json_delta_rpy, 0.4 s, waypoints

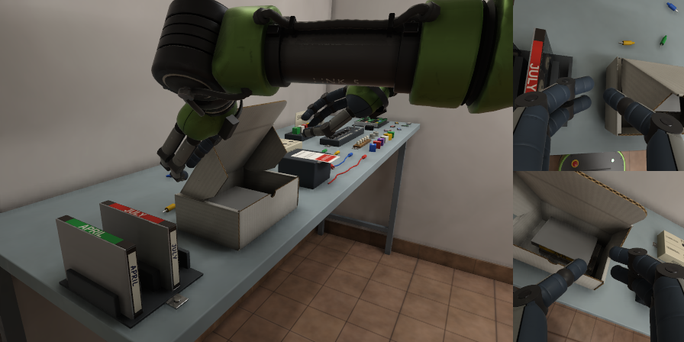R 433 -70 203, 85 5 -53, 31 -86 40, 24, tips 0 -21 145, 12 20 146, -12 20 147. L 535 173 165, 60 -18 -78, -5 -98 19, 10, tips 0 14 144, 12 -13 145, -12 -15 145. Camera 171 544 315, 51 -81 -30, -84 -54 1

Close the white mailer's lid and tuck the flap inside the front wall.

{"right": {"position": {"x": 4.9, "y": 41.4, "z": 38.9}, "rotation": {"roll": -34.6, "pitch": -3.4, "yaw": 20.8}, "grip": 0.21, "thumb": {"thumb_x": 0.0, "thumb_y": -0.6, "thumb_z": 0.0}, "index": {"index_x": 0.0, "index_y": 1.6, "index_z": 0.0}, "middle": {"middle_x": 0.0, "middle_y": 0.6, "middle_z": 0.0}}, "left": {"position": {"x": 104.5, "y": -41.1, "z": -16.4}, "rotation": {"roll": -5.6, "pitch": 15.4, "yaw": -7.8}, "grip": 0.04, "thumb": {"thumb_x": 0.0, "thumb_y": -2.4, "thumb_z": 1.7}, "index": {"index_x": 0.0, "index_y": 3.1, "index_z": 1.0}, "middle": {"middle_x": 0.0, "middle_y": 3.1, "middle_z": 0.8}}}
